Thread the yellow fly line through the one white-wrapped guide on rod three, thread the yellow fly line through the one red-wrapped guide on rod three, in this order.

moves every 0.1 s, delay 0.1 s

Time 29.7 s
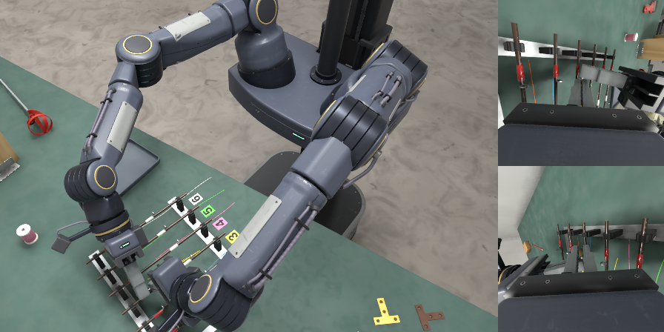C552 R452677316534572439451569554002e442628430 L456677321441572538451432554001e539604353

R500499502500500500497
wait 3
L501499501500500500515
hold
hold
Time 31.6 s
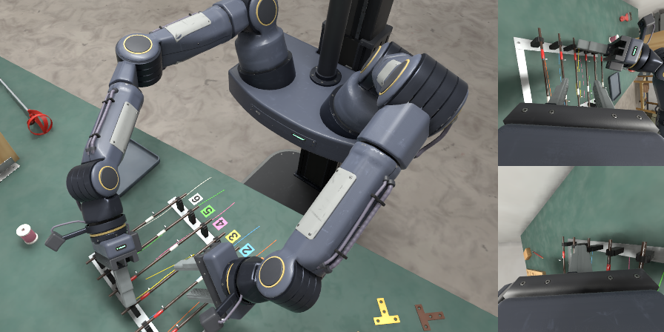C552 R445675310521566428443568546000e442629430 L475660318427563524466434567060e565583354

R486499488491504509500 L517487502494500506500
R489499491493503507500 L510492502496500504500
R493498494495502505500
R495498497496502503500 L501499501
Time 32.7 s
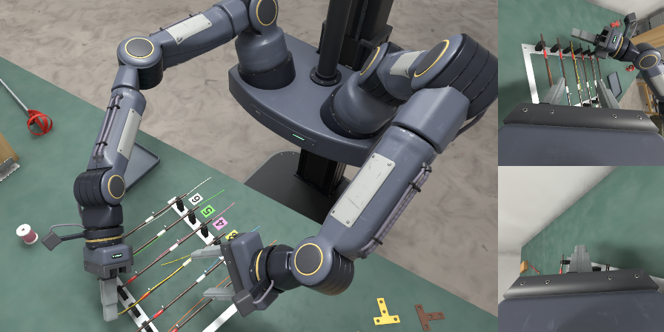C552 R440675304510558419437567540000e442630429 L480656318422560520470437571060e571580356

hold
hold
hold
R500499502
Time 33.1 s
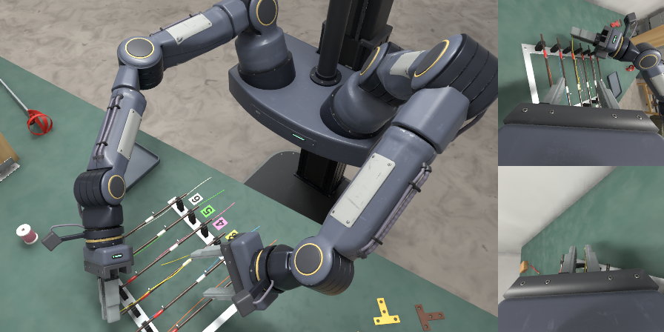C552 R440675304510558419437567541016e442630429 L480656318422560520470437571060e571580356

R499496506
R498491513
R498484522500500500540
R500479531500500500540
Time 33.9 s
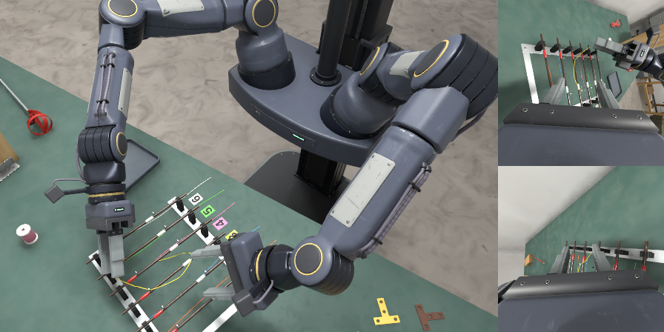C552 R440663324510558419437566540055e431613449 L480656318422560520470437571060e571580356

R504484526
R503488520
R502494512
R501497505
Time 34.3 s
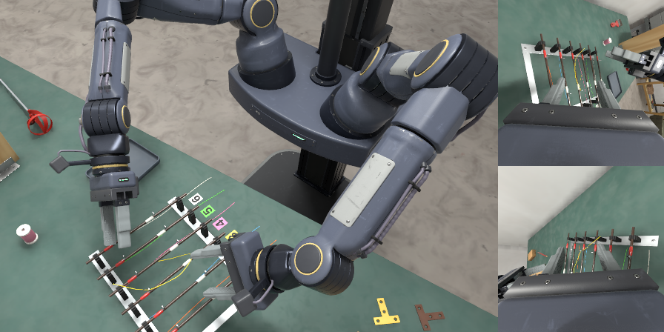C552 R441658333510558419437566540060e429606456 L480656318422560520470437571060e571580356

hold
hold
hold
hold
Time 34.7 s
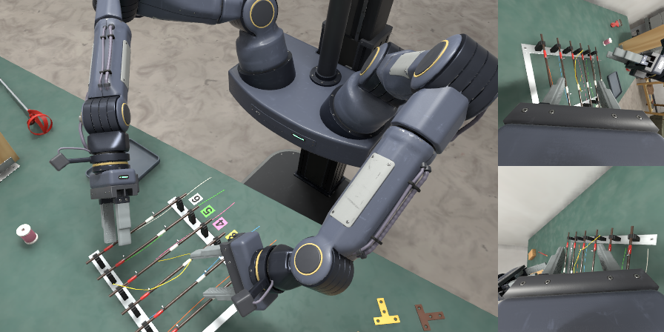C552 R441658333510558419437566540060e429606457 L480656318422560520470437571060e571580356

hold
hold
hold
hold
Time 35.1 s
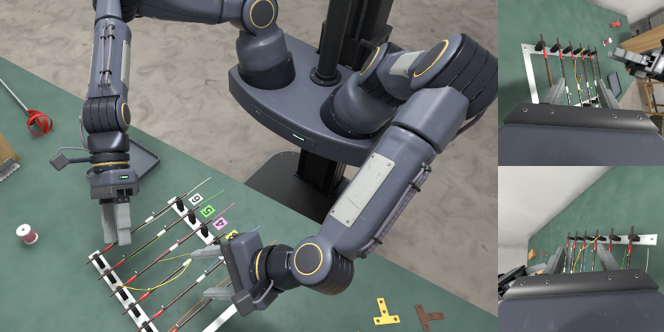C552 R441658333510558419437566540060e429606457 L480656318422560520470437571060e571580356

done
